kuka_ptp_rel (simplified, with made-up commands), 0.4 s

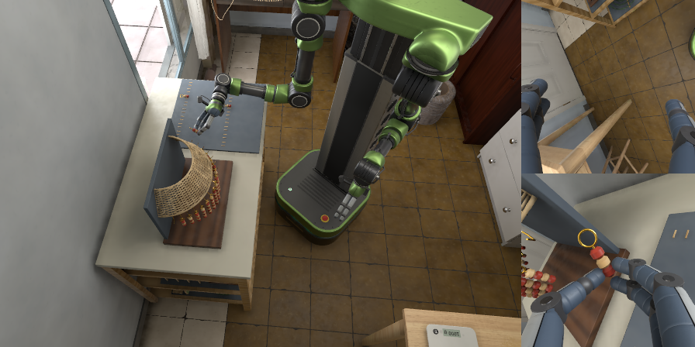R joints 51 -7 106 87 -87 56, 503 -408 126, 86 7 -50, -24 -81 -53, 6, tips 0 -12 145, 12 13 147, -12 9 146. L joints 8 -34 134 0 -108 0, 300 252 22, 52 7 -85, -84 -11 -53, 126, tips 0 75 145, 12 -74 147, -12 -74 146. Torso joints 595. Base. Camera 974 427 1340, -36 -35 -86, -70 71 0

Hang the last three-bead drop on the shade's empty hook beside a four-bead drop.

R: PTP_REL {A1 -4.16, A2 -1.74, A3 -3.87, A4 9.13, A5 -2.96, A6 -17.83}
R: GRIP(3.4)
R: SET_thumb({thumb_x 0.0, thumb_y -1.4, thumb_z 1.0})
R: SET_index({index_x 0.0, index_y 1.1, index_z 0.3})
R: SET_middle({middle_x 0.0, middle_y 1.6, middle_z 0.0})
